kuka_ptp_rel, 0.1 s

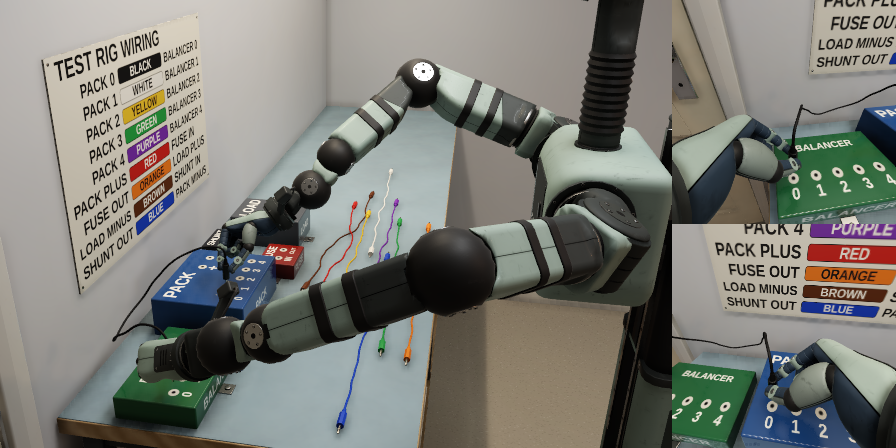R joints 116 6 45 83 15 16 23, 647 63 134, 19 69 -69, 97 -25 1, 3, tips 13 26 104, 14 46 106, 5 38 54, -9 35 48. L joints 114 52 33 78 -4 -15 -14, 646 308 99, 18 -70 -69, -97 -26 1, 1, tips 12 -30 104, 13 -51 105, 5 -37 54, -8 -36 49. Torso joints 686. Base. Camera 257 1077 678, 17 -90 -40, -98 -19 1

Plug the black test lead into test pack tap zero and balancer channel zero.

R: PTP_REL {A1 -0.06, A2 -0.13, A3 0.04, A4 -0.43, A5 0.15, A6 -0.51, A7 0.06}
R: GRIP(0.0)
L: PTP_REL {A1 -0.41, A2 0.09, A3 0.04, A4 0.12, A5 -0.63, A6 0.54, A7 -0.37}
L: GRIP(0.0)
